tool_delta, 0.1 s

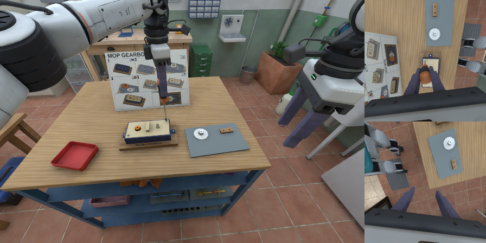R 282 280 248, 0 100 0, 31 0 95, 71. L -72 285 458, 0 100 0, 28 0 -96, 29. Camera 1370, 0 70 71, 100 0 0

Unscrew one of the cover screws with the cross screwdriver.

R500500500 L499501499501500546471
